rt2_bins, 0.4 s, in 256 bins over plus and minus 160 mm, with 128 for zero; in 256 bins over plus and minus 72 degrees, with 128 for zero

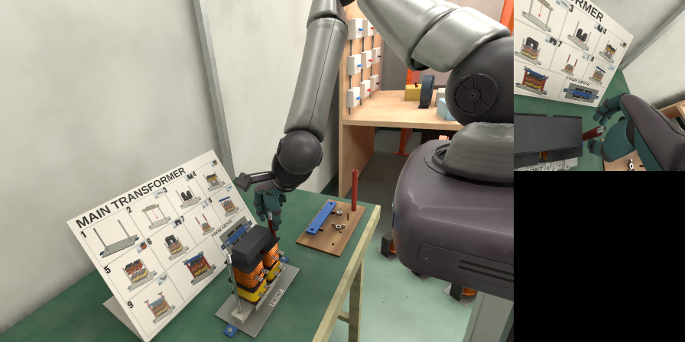R 426 18 157, 2 0 -100, 87 -49 2, 31, tips 15 24 125, 24 70 125, 7 70 125, -10 41 66, -21 39 59. Base. Camera 111 461 539, 55 -73 -42, -82 -55 -12

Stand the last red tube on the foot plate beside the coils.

0 121 105 161 128 128 119 166 128 127 128 128 128 128 128 130 128 128 128 128 128 128 128 128 128 128
